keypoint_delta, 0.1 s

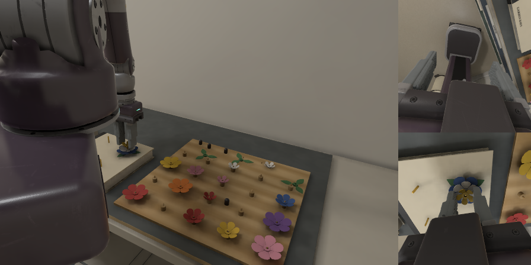R -199 383 701, 0 100 -1, 92 0 -40, 30. L -473 193 489, 0 100 0, 92 0 39, 94. Base. Camera 469, 2 44 90, 100 -4 0

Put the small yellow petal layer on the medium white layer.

R500505500504500499495500503 L500500500500500500500500500 B500500500
